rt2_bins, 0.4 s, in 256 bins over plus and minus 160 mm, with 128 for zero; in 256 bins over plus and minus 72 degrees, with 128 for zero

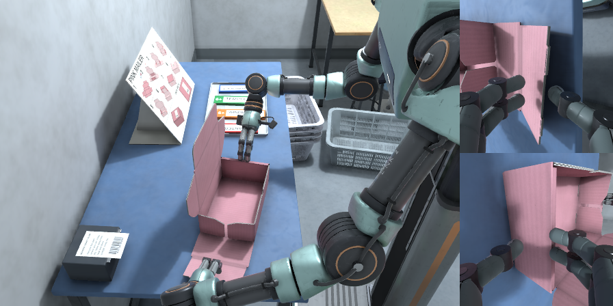R 436 -125 75, 6 73 -68, 4 68 74, 28, tips 0 -23 145, 12 22 147, -12 22 146. L 460 288 40, -5 -70 -71, 5 71 -70, 25, tips 0 21 146, 12 -20 146, -12 -20 147. Base. Camera 312 783 877, 14 -75 -65, -99 -17 -2

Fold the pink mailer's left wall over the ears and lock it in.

0 128 128 128 128 128 128 229 128 128 128 128 128 128 128 128 128 126 107 131 130 128 128 204 128 128 128 128 128 128 128 128 128 128 128 128
